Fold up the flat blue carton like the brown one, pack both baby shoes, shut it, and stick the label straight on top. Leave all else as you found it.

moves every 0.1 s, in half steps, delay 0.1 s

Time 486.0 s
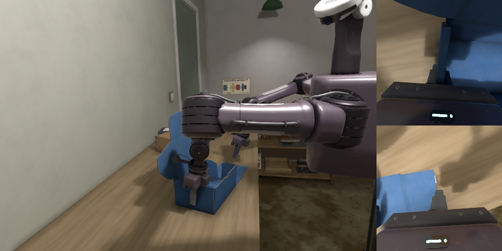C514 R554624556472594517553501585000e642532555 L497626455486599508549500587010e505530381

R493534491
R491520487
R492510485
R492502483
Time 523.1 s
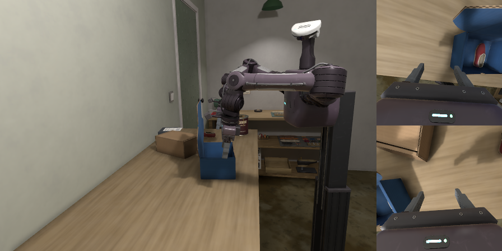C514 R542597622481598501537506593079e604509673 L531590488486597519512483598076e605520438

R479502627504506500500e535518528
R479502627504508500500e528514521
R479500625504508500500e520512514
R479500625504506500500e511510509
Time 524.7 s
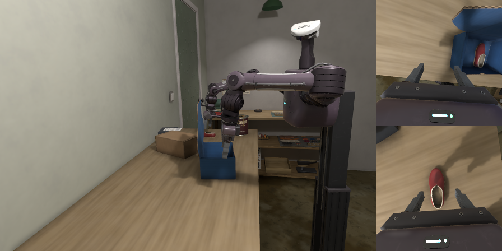C514 R529615696483598510550500586079e613526683 L531590488486597519512483598076e605520438

R500500496
R499500494
hold
hold
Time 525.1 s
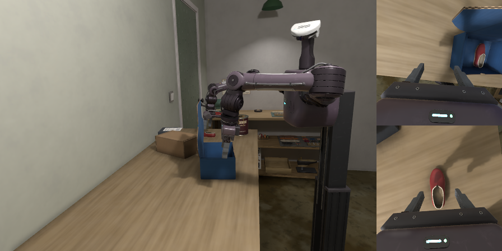C514 R529616696483598510550500586079e612527683 L531590488486597519512483598076e605520438

hold
hold
R501516494500504500503
R499536490500506500493
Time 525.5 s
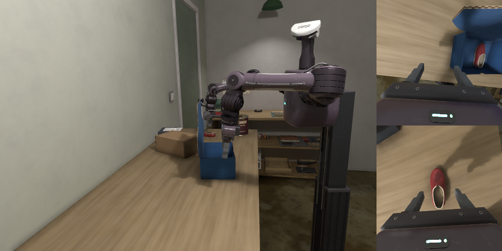C514 R529616696483598510551500586079e612527683 L531590488486597519512483598076e605520438

R499548492500504500500
R502550496
R504540500
R504526500500500500493
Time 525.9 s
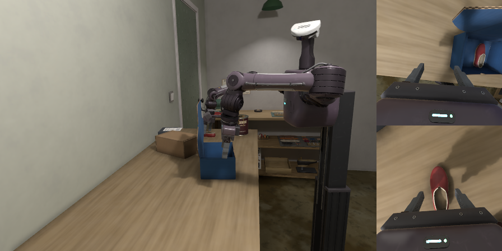C514 R528627694483598510553500585076e609531682 L531590488486597519512483598076e605520438

R504512500500500502493
R504506500
R504502500500500500500
R502498498500500500493
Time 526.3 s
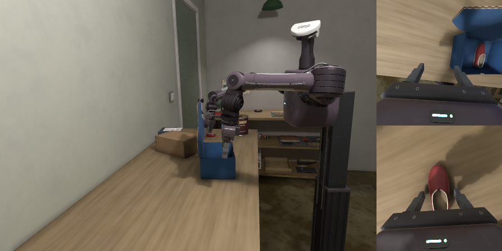C514 R528630694483598510553500585075e609532682 L531590488486597519512483598076e605520438

hold
R502498500500500500493
R504498500500500500493
hold
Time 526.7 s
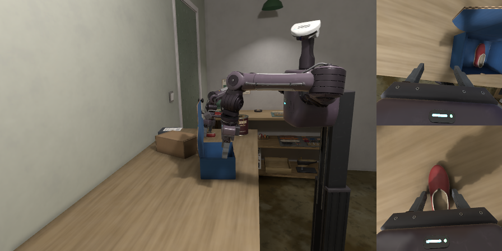C514 R528630694483598510553500585068e609532681 L531590488486597519512483598076e605520438

R504498500500500500493
R502498500
R502498498500500500493
hold
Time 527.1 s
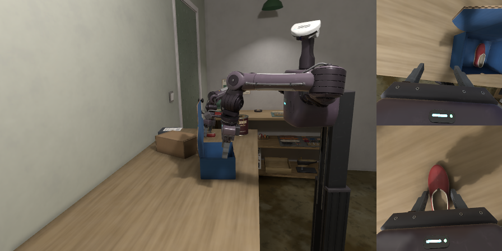C514 R528630694483598510553500585058e609532681 L531590488486597519512483598076e605520438

hold
R504498500500500500493
hold
R502498500500500500493
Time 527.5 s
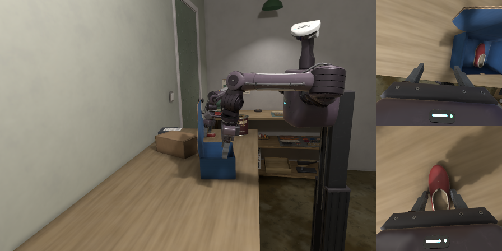C514 R528630694483598510553500585051e609532681 L531590488486597519512483598076e605520438

R502498500
hold
R504498500500500500493
hold
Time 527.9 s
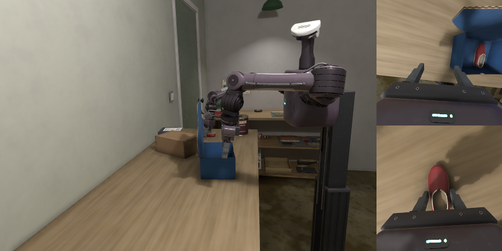C514 R528630694483598510553500585050e609532681 L531590488486597519512483598076e605520438

R502498498500500500493
hold
hold
R504498500500500502493
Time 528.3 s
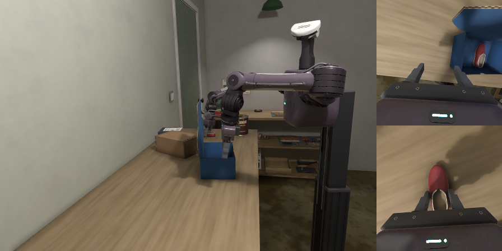C514 R528630694484598510553500585047e608532681 L531590488486597519512483598076e605520438

hold
hold
hold
R502498500500500500493
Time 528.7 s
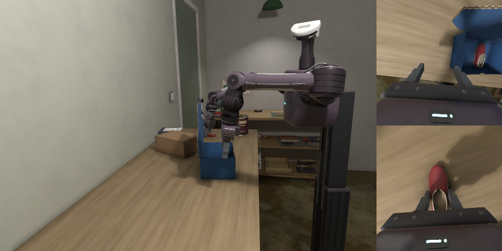C514 R528630694483598510553501585044e609532682 L531590488486597519512483598076e605520438

R502490500500500500504
R502448498
R504402498500500500504
R506382497
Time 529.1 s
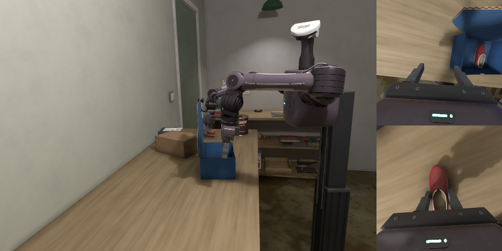C514 R528619694483598510553501585043e612528683 L531590488486597519512483598076e605520438

R505382491e506456495
R509396469500498498500
R514414440500496498500
R519448412498496500500
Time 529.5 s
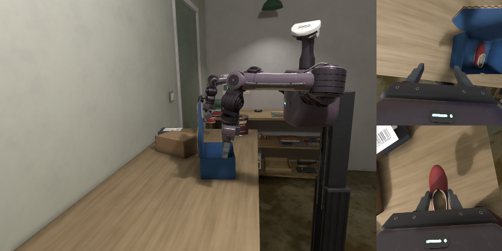C514 R530597688483598510552501586043e615521683 L531590488486597519512483598076e605520438

R523478393496494500500
R526492385496492500500e493490495
R526492383496492500500e487476487
R526492385496494500500e480472482
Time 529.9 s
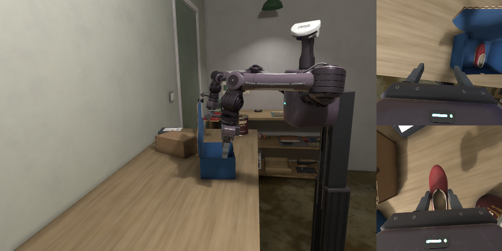C514 R534593663482598507547503588043e616518683 L531590488486597519512483598076e605520438

R526494385496494498500
R524494385496492498500e467474473
R524494385496492500500e464468468
R524492387496494500500e462470466
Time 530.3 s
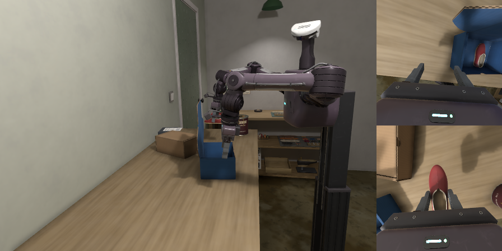C514 R538592640482598504543504590043e612514679 L531590488486597519512483598076e605520438

R524492387496494500500
R520494387498492500500
R514496386498492500500e445470439
R504498387498490500500e444462424
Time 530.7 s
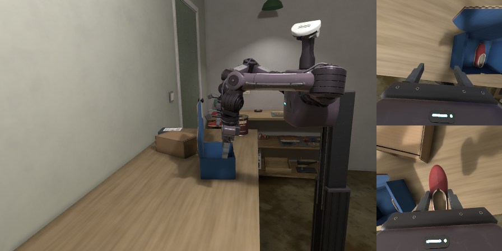C514 R542591611481598501538506592043e600506667 L531590488486597519512483598076e605520438

R494500388500490500500e441472414
R488500389502490502500e440486406
R484500389502490502500e443494403
R484502389502490500500e449498399
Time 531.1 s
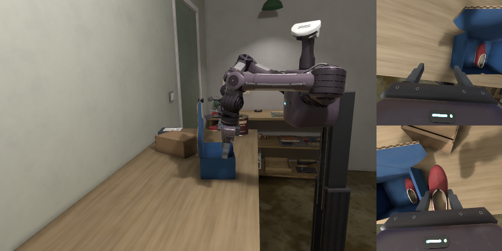C514 R539592586481598502530504595043e587501647 L531590488486597519512483598076e605520438

R484502389502488500500e459502394
R484502391502488502500e468506393 L504498504
R484500391502490502500e476508390
R484500391502490502500
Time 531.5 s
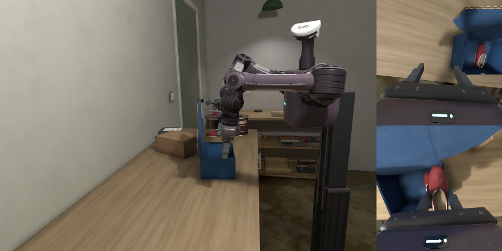C514 R535592564481598502523502597043e581501629 L531590488486597519512483598076e605520438

R484502391502488502500
R484502389502488502500
R485500397502490502500
R493498438500494502500
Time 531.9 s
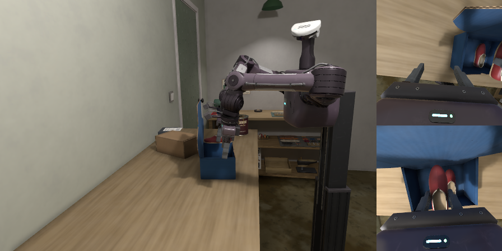C514 R530593536481598503514499599043e579506597 L531590488486597519512483598076e605520438

hold
R503496508
hold
hold
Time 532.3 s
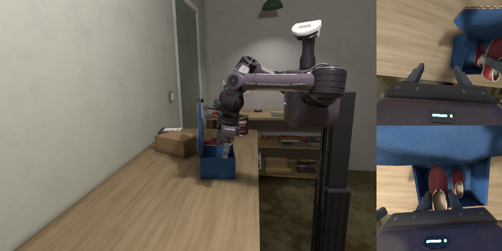C514 R530593534480598502513500599043e580507596 L531590488486597519512483598076e604520438

hold
R504500500
R504500504
hold
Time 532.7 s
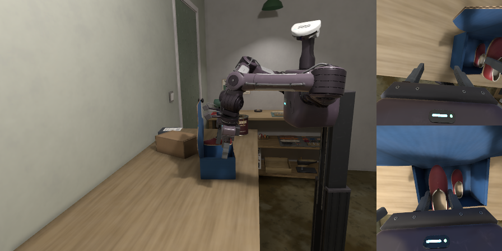C514 R530593533480598503513500599043e580507595 L531590488486597519512482598076e605520438

hold
hold
hold
R498518504
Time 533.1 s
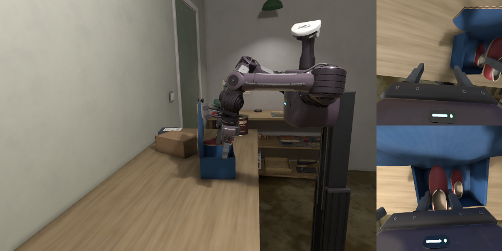C514 R530593534480598503513500599043e580507596 L531590488486597519512483598076e604520438

R496540504500498500500
R498560504
R500572504
R502578504
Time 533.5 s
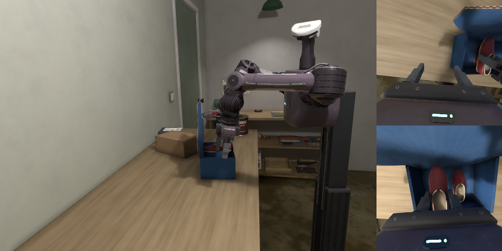C514 R529606534481598503512500599043e577514595 L531590488486597519512483598076e604520438

R504580504
R504576502e491558487
R504568502e493558487
R504550504e495546492
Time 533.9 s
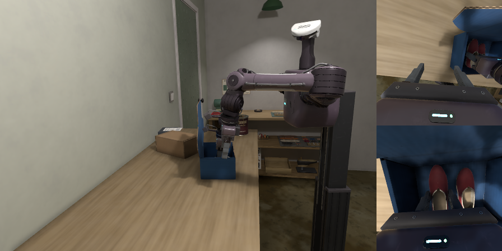C514 R529623534480598503512500599043e575525593 L531590488486597519512483598076e605520438

R504532504e496540498
R502518504
R502510504500500500518
R504504502
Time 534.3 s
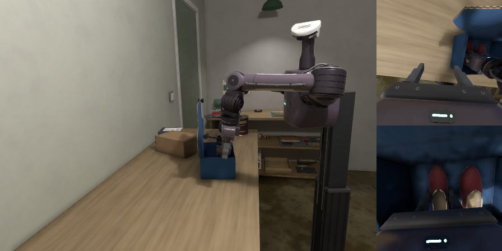C514 R529629534480598503512500599043e574531593 L531590488486597519512483598076e605520438

R504500502
hold
hold
hold
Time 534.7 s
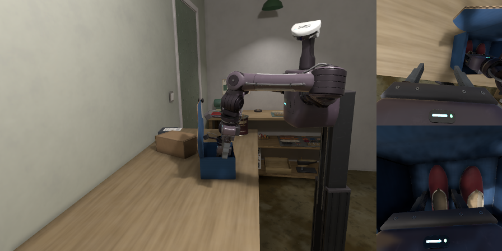C514 R529629534480598503512500599061e574531593 L531590488486597519512483598076e605520438

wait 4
R505496506
hold
hold
hold
